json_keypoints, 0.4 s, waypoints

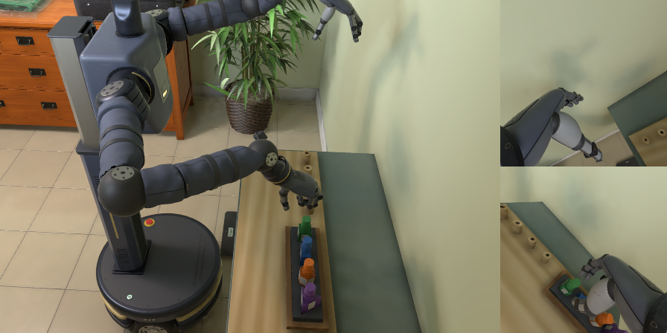R 515 -341 179, 0 0 -100, 97 22 0, 43, tips 15 18 124, 24 76 126, 6 76 126, -10 40 66, -21 39 59. L 626 76 450, 0 0 -100, -100 0 0, 96, tips 15 12 123, 21 -106 124, 4 -106 125, -13 -107 122, -28 -104 102. Base. Camera 399 -1105 985, -1 75 -66, 100 3 2
{"right": {"points": [514.8, -340.8, 299.1, 484.2, -348.3, 179.1, 545.9, -334.2, 179.1], "thumb": [14.9, 18.2, 124.5], "index": [24.0, 76.4, 125.8], "middle": [6.2, 76.5, 125.7], "ring": [-9.9, 39.9, 65.6], "little": [-21.4, 38.7, 59.3]}, "left": {"points": [625.8, 75.7, 570.2, 567.7, 75.7, 450.2, 683.7, 75.8, 450.1], "thumb": [15.1, 12.0, 123.1], "index": [21.1, -105.7, 124.2], "middle": [4.0, -106.2, 125.3], "ring": [-12.5, -106.9, 121.5], "little": [-28.1, -104.4, 102.2]}, "base": [0.0, 0.0, 0.000]}

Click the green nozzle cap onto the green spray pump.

{"right": {"points": [454.3, -299.7, 347.2, 410.8, -310.2, 227.2, 498.0, -290.1, 227.2], "thumb": [14.9, 4.4, 124.4], "index": [23.9, 88.7, 125.6], "middle": [6.2, 88.9, 125.6], "ring": [-9.9, 40.1, 65.3], "little": [-21.2, 38.8, 59.3]}, "left": {"points": [625.1, 76.0, 570.4, 567.1, 75.9, 450.4, 683.1, 76.0, 450.3]}, "base": [0.1, 0.0, 0.000]}
